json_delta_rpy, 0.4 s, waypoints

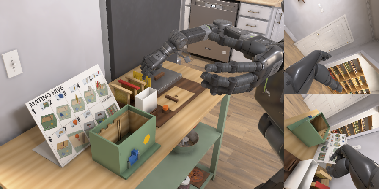R 489 -366 235, 38 -26 -89, 74 66 13, 12, tips 15 28 124, 15 66 125, 7 43 74, -10 40 66, -22 39 59. L 466 349 669, 93 -32 16, -34 -92 16, 96, tips 15 12 123, 21 -106 124, 4 -106 125, -13 -107 122, -28 -104 102. Camera 655 825 889, -10 -84 -53, -99 12 0

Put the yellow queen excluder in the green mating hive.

{"right": {"position": {"x": 1.9, "y": -151.0, "z": -23.1}, "rotation": {"roll": 3.9, "pitch": 0.9, "yaw": -1.7}, "grip": 0.13, "thumb": {"thumb_x": 0.1, "thumb_y": -0.2, "thumb_z": 0.0}, "index": {"index_x": -0.1, "index_y": -0.3, "index_z": -0.1}, "middle": {"middle_x": -0.1, "middle_y": 0.1, "middle_z": 0.2}, "little": {"little_x": 0.4, "little_y": 0.0, "little_z": -0.6}}, "left": {"position": {"x": 0.0, "y": -0.4, "z": 0.1}, "rotation": {"roll": -0.1, "pitch": 0.1, "yaw": 0.1}}}
